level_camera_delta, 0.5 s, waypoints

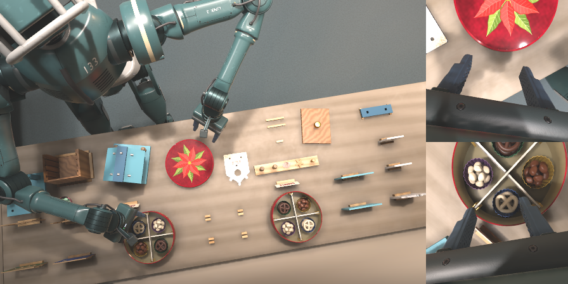R -264 1100 -64, 28 95 -12, -42 1 -91, 63. L -32 1103 256, -18 94 -29, -85 0 53, 70. Base. Camera 1182, 0 98 20, 100 0 0

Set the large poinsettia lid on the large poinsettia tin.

R550489558500427498506 L500500500 B500500500
